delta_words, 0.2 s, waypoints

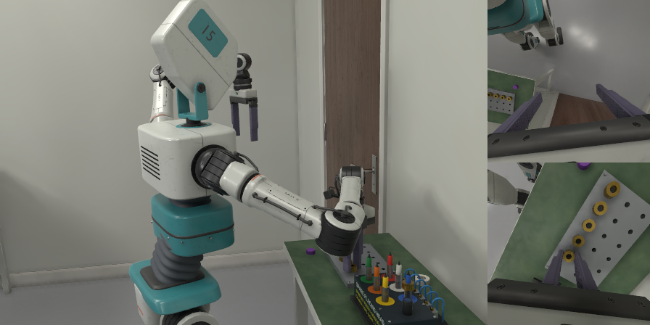R 275 617 1274, 0 100 -1, 87 0 49, 26. L -12 309 1732, 0 100 0, -46 0 89, 128. Base. Camera 652, -1 23 97, 100 5 0

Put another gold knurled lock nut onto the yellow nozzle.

R up 90 near 70 ccw 21 close 6 L right 0 B500500500
